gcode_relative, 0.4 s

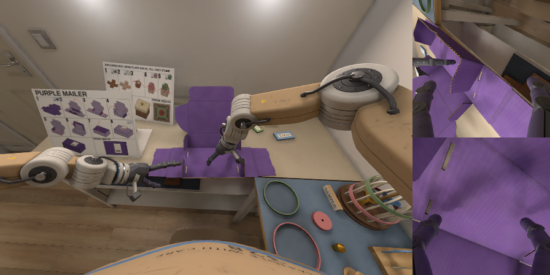R 445 -66 831, 18 10 -98, -50 86 0, 114, tips 0 -66 146, 0 65 147. L 337 151 871, 29 -66 -69, -27 64 -72, 126, tips 0 75 146, 0 -74 147. Base. Head 0 49. Camera 100 2 1363, 66 0 -75, 0 -100 0

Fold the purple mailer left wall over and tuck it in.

T1 G91 G1 X4.2 Y6.2 Z3.6 A-1.0 B1.3 C-22.1 S118.9
T1 M100 (thumb) 0.0 -1.5 -0.3
T2 G91 G1 X-21.0 Y39.8 Z-35.7 A-5.3 B-2.5 C10.7 S126.1
